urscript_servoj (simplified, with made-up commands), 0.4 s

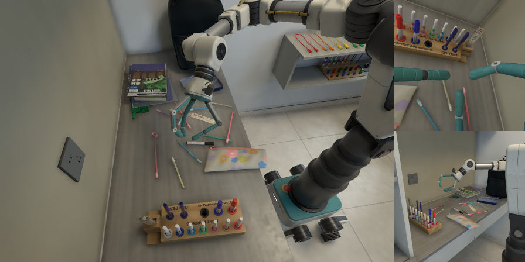R joints 66 64 -68 108 -88 41 -115, 596 -97 189, 45 62 -64, 84 -53 8, 34, tips 0 -23 168, 20 12 168, -20 11 168. Torso joints 310. Base. Camera 622 250 697, -12 -60 -79, -97 23 -3
servoj([1.1489, 1.1164, -1.1872, 1.8856, -1.5410, 0.7233, -2.0054])
rq_move(205)
set_thumb([0.000, -0.023, 0.168])
set_index([0.020, 0.012, 0.168])
set_middle([-0.020, 0.011, 0.168])
set_torso([0.310])
set_base([0.000, 0.000, 0.0000])

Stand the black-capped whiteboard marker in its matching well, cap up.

servoj([1.3583, 1.0738, -1.3021, 1.9303, -1.7691, 1.2826, -2.4513])
set_middle([-0.021, 0.011, 0.168])
set_torso([0.308])
set_base([0.000, 0.000, -0.0001])
